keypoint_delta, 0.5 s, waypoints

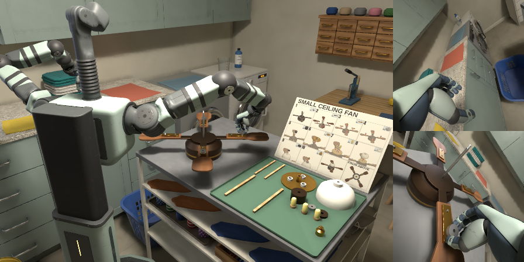R 210 591 1277, 0 100 0, -68 0 73, 20, tips 11 20 104, 18 53 105, 3 51 105, -11 47 102. L -591 429 1464, 0 100 0, -12 0 -99, 48, tips 13 -9 104, 17 -70 106, 4 -70 105, -10 -71 103. Base. Camera 712, -1 42 91, 100 1 0

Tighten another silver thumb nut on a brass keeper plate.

R500501500464500504535500494t502508498i500496499m500498499r500500500 L500500501499501495500501504t500500500i501500499m500499501r500500500 B500500500
